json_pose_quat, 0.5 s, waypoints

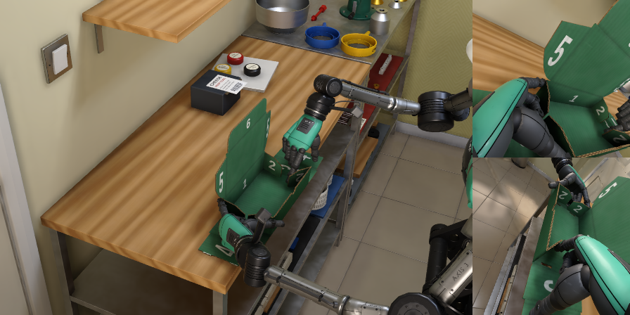R 494 -104 868, 1 -1 -100, 35 93 0, 73, tips 15 -12 123, 15 108 123, 7 44 74, -10 40 67, -22 39 60. L 568 120 873, -12 -94 -33, -99 13 -2, 96, tips 22 34 111, 23 -123 115, 6 -44 74, -9 -40 65, -19 -38 57. Base. Camera 253 1205 1863, 25 -77 -59, -95 -32 2
{"right": {"position": [0.494, -0.104, 0.868], "rotation": [0.004, 0.180, 0.984, -0.003], "gripper": 0.073, "thumb": [0.015, -0.012, 0.123], "index": [0.015, 0.108, 0.123], "middle": [0.007, 0.044, 0.074], "ring": [-0.010, 0.040, 0.067], "little": [-0.022, 0.039, 0.060]}, "left": {"position": [0.568, 0.120, 0.873], "rotation": [0.430, 0.532, -0.618, 0.389], "gripper": 0.096, "thumb": [0.022, 0.034, 0.111], "index": [0.023, -0.123, 0.115], "middle": [0.006, -0.044, 0.074], "ring": [-0.009, -0.040, 0.065], "little": [-0.019, -0.038, 0.057]}, "base": [0.000, 0.000, 0.000]}

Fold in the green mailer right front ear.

{"right": {"position": [0.499, -0.104, 0.864], "rotation": [0.003, 0.183, 0.983, -0.003], "index": [0.015, 0.108, 0.124], "middle": [0.006, 0.044, 0.075], "little": [-0.021, 0.039, 0.060]}, "left": {"position": [0.566, 0.117, 0.857], "rotation": [0.448, 0.528, -0.611, 0.384], "gripper": 0.089, "thumb": [0.023, 0.032, 0.114], "index": [0.023, -0.115, 0.121], "ring": [-0.010, -0.040, 0.066], "little": [-0.022, -0.039, 0.060]}, "base": [0.000, 0.001, 0.000]}
